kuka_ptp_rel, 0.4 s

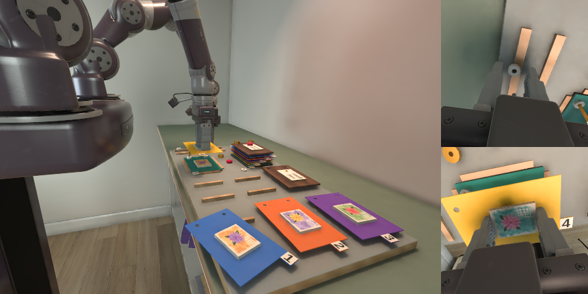R joints -46 29 30 87 0 34 46, 351 108 95, 1 0 -100, 0 -100 0, 58. L joints 18 36 26 94 0 24 -18, 432 312 49, -1 0 -100, 0 -100 0, 32. Torso joints 712. Base. Camera 185 -514 261, 33 91 -26, 94 -34 3

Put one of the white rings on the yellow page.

R: PTP_REL {A1 -0.40, A2 2.26, A3 0.30, A4 -1.54, A5 -0.01, A6 -1.02, A7 0.41}
R: GRIP(54.8)
L: PTP_REL {A1 0.04, A2 1.28, A3 0.39, A4 -0.73, A5 0.03, A6 -0.88, A7 -0.32}
